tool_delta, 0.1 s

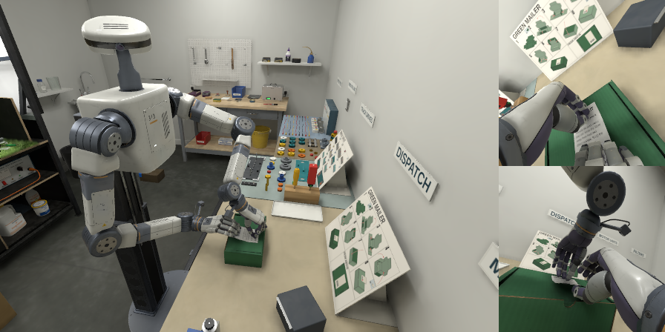R -52 710 757, 86 50 -6, 45 -81 -38, 27, tips 15 26 125, 21 68 125, 4 68 125, -12 68 122, -27 70 109. L 28 725 746, 0 100 0, -99 0 13, 0, tips 14 -40 123, 22 -49 125, 4 -49 125, -12 -51 122, -28 -90 109. Base. Camera 812, 0 47 88, 100 -1 0

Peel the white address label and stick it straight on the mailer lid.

R500501499500500500501t500500500i500500500m500500500r500500500l500499500 L499500503500500500500t500498500i500499500m500500500r500499500l500500500 B500500500
